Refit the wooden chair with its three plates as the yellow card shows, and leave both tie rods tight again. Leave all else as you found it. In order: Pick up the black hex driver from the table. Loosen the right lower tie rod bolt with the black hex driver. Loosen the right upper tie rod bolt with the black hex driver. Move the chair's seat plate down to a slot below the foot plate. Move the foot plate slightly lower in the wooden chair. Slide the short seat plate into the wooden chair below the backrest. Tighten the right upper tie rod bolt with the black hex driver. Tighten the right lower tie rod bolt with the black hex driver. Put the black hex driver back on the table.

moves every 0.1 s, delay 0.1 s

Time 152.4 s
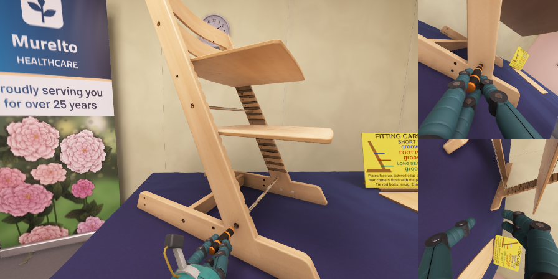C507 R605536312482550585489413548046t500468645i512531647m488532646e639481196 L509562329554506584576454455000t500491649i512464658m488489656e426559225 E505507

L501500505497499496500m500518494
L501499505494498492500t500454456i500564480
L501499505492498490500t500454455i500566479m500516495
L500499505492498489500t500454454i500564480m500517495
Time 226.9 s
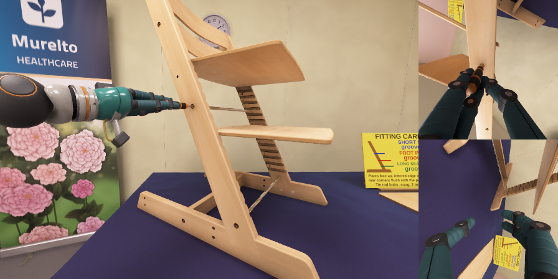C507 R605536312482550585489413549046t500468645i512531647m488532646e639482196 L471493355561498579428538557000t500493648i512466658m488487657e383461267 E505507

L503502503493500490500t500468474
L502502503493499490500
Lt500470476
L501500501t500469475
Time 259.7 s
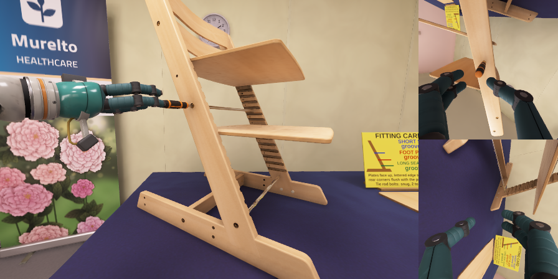C507 R605536312482550585489413549046t500468645i512531647m488532646e639481196 L464493344561499579422516561037t500505644i512449647m488452647e380450260 E505507

L500497500510500515500
L500497500507500509500e497502498
L500499500504500504500
hold
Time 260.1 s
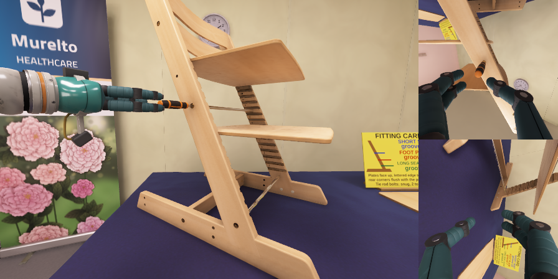C507 R605536311482550585489413549046t500468645i512531647m488532646e639481196 L464491344561501579421492561037t500505644i512449647m488452647e380449259 E505507

L500498500500500500500
hold
L500500500
L500500501
L501499503
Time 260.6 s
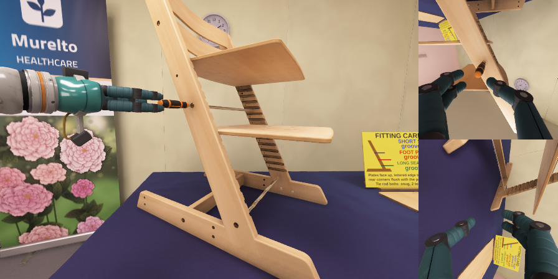C507 R605536312482550585489413549046t500468645i512531647m488532646e639481196 L464491344561501579421491561037t500505644i512449647m488452647e379449259 E505507

L502499506
L505499510501500500500
L507500514
L510500516
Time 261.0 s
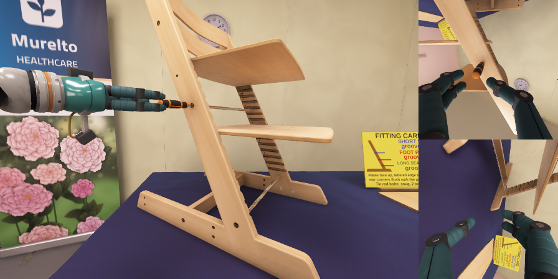C507 R605536312482550585489413549046t500468645i512531647m488532646e639481196 L465490347561500579421491561037t500505644i512449647m488452647e381449261 E505507

L511499516
L511499513
L509500510
L506501506
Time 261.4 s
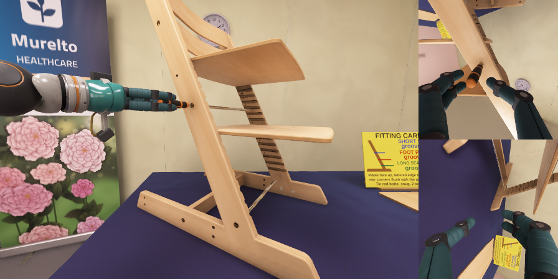C507 R605536312482550585489413549046t500468645i512531647m488532646e639481196 L469490353561500579421491561037t500505644i512449647m488452647e386449266 E505507

L503501503
L502500501
hold
hold
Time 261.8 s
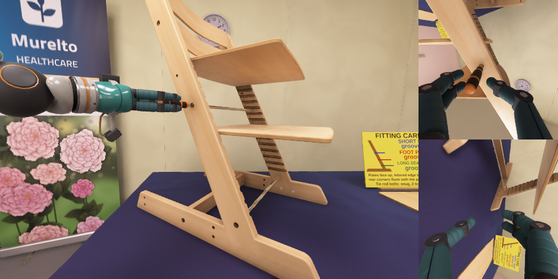C507 R605536312482550585489413549046t500468645i512531647m488532646e639481196 L471490355561500579421491561037t500505644i512449647m488452647e388450268 E505507

hold
Lt500481499i500523508m500522508
Lt500463492i500538509m500536509
Lt500459487
Lt500469486
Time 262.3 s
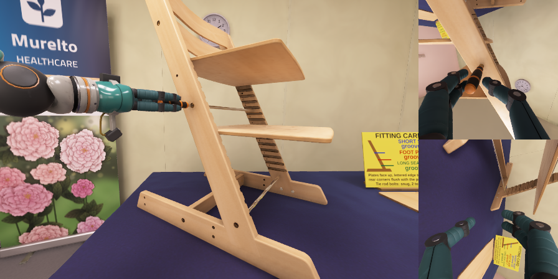C507 R605536312482550585489413549046t500468645i512531647m488532646e639481196 L471490355561500579421491561012t500492645i512462654m488465654e388450268 E505507

Lt500470481i500529499m500517499
Lt500464475i500531498m500518498
Lt500463473i500534498m500521498
L504501501500501500500t500460470i500538497m500523497
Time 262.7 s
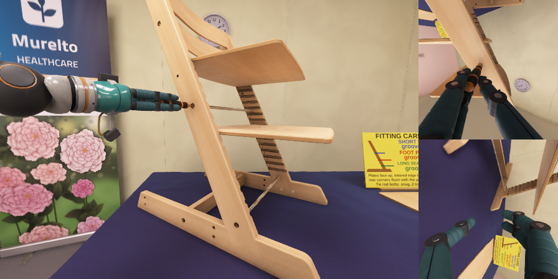C507 R605536312482550585489413549046t500468645i512531647m488532646e639481196 L470490355561500579421491561007t500488648i512459657m488470658e387450268 E505507

Lt500460469i500542496m500526497
L504501501t500459468i500547495m500527496
L501501500t500460469i500550493m500530495
L501500501500502502500t500458465i500554492m500532494
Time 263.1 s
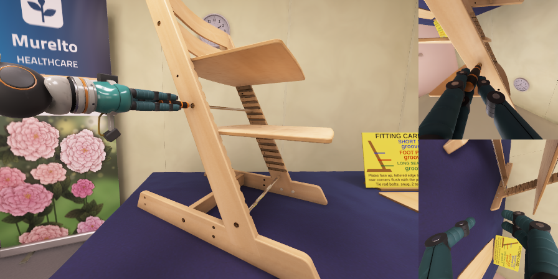C507 R605536312482550585489413549046t500468645i512531647m488532646e639481196 L470490355560499580420491560006t500487647i512458657m488470658e387450268 E505507

L503500503501502503500t500458466i500557490m500534494
L503500504500501501500t500458465i500560488m500533492
L503501504497501498500i500562487m500530490
L503501504497502498500t500457462i500563486m500531490
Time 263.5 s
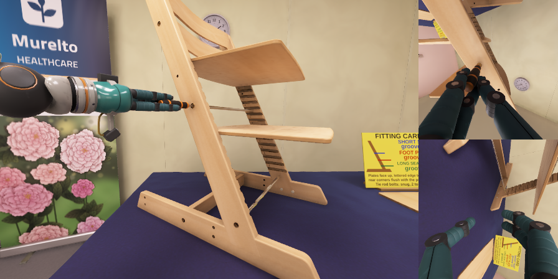C507 R605536312482550585489413548046t500468645i512531647m488532646e639481196 L470490356560499580420491560000t500487647i512459657m488486657e388450268 E505507

L503500504500502500500i500563486
L503500503501501502500t500456459i500564485
Lt500456460m500513497
Lt500455457m500505499
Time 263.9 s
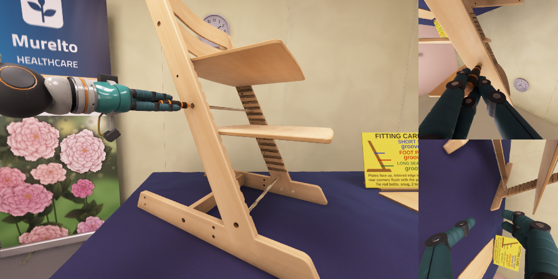C507 R605536312482550585489413549046t500468645i512531647m488532646e639481196 L470490356560499580420491560000t500487648i512459657m488488656e387450268 E505507

L503500504t500456458i500565483m500503499
Lt500455456i500566483
L503501503498502499500t500456456m500506499
L503503503496503496500t500455454i500566482m500506499
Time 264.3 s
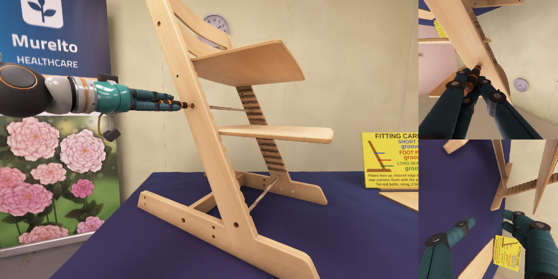C507 R605536312482550585489413549046t500468645i512531647m488532646e639481196 L470490356560499580421492560000t500487648i512459657m488485657e387450268 E505507

L503505503494503493500t500456454i500567482m500505499
L503505503493502492500t500455453
L504504502494502494500t500455451i500567481m500506499
L504503502i500567482m500508499
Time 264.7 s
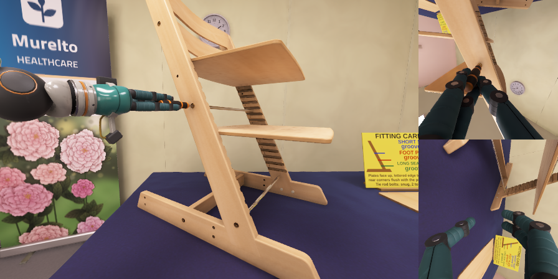C507 R605536312482550585489413549046t500468645i512531647m488532646e639481196 L470491356561498579421504561000t500487648i512460657m488484657e387452268 E505507

L504502502498502499500i500567481m500509498
Li500567482
Li500567481m500510498
L504503502497501498500t500456450m500511498
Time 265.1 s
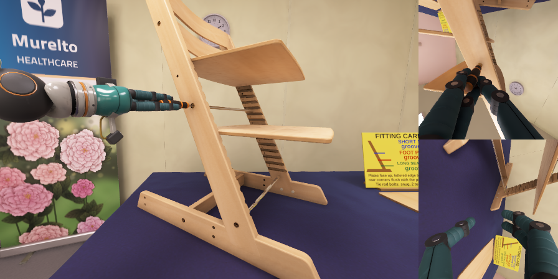C507 R605536312482550585489413549046t500468645i512531647m488532646e639481196 L470491356562498579422505562000t500487648i512460657m488485657e386453268 E505507

L504504502494502495500m500512497
L504504502492502492500m500512497
L504504502492502491500i500566482
L504504502493501493500t500457452m500513497
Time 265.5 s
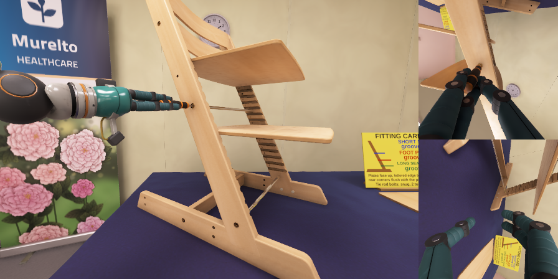C507 R605536312482550585489413549046t500468645i512531647m488532646e639481196 L470492356562498579423515561000t500487647i512460657m488487656e386454268 E505507

L504502502496501496500t500457452i500567481m500514497
Lt500460457i500566482m500514497
Lt500459456m500512497
Lt500461459m500513496
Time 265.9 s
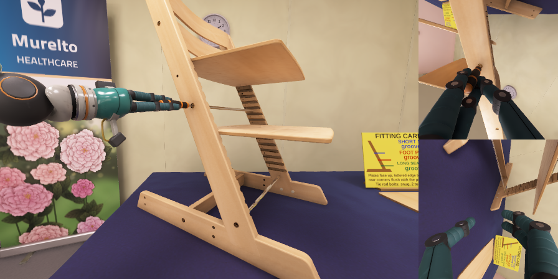C507 R605536312482550585489413549046t500468645i512531647m488532646e639481196 L470493356562498578424521561000t500487647i512461657m488487657e386455269 E505507

L504501502497501498500t500460458m500515496
L504501502495501495500t500460459m500512497
L504502502494500492500t500461460m500513497
L504502502493500491500t500461461
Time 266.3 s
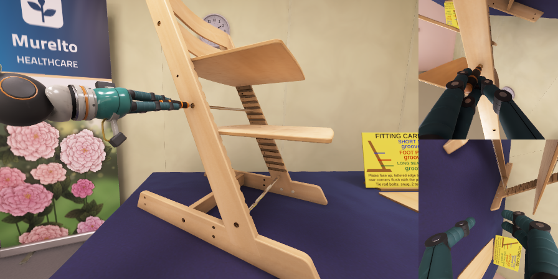C507 R605536312482550585489413549046t500468645i512531647m488532646e639481196 L470493356562498578425527560000t500487647i512461657m488488656e385455268 E505507

L504501502494501492500t500462462
L503500502t500462463m500516496
Lt500462464i500564481
Lt500463464m500515496
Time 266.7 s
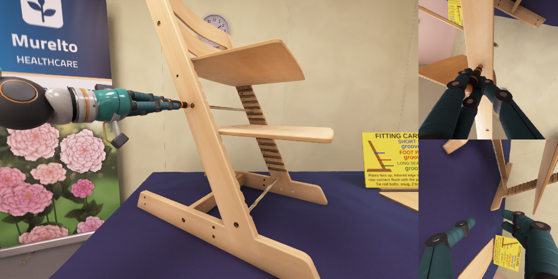C507 R605536312482550585489413549046t500468645i512531647m488532646e639481196 L470494355562498578427535559000t500488647i512463657m488488656e385457269 E505507

Lt500463465m500514496
L503500502497500497500t500464466m500513497
L504501502495499493500t500464467m500510498
L504501502494499490500t500465468i500564481m500508498
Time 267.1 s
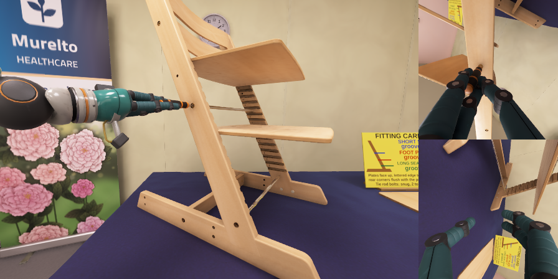C507 R605536312482550585489413548046t500468645i512531647m488532646e639481196 L471494355562498578428538558000t500488647i512463657m488489656e385457269 E505507

L504501502493500489500t500465468i500563481m500511497
L503500502494500491500t500466469m500505499
Lm500510498
Lm500502500
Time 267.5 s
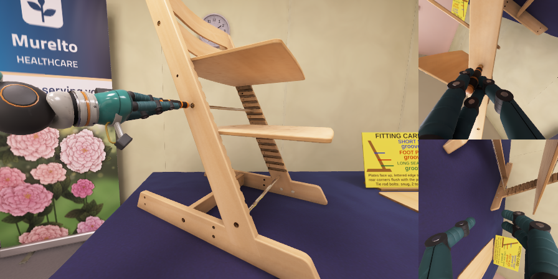C507 R605536312482550585489413549046t500468645i512531647m488532646e639481196 L471495355562497579432549555000t500489647i512465658m488489656e385459269 E505507

Lm500506499
Lm500498500
L503499502497499496500m500503500
L504499502494499493500t500466470m500495501
